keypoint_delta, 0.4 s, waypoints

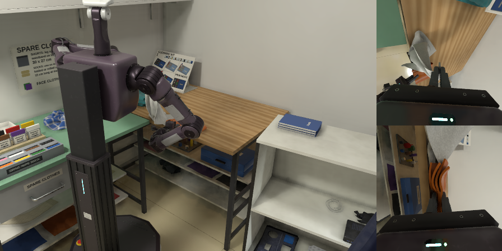R -49 837 1718, 43 18 89, 7 -98 16, 10. L -254 632 1902, 64 74 19, 46 -58 67, 4. Base. Camera 1661, 1 43 90, 100 -2 0

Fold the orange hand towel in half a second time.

R500496500499515497502484502 L500500500497502497502497503 B500500500
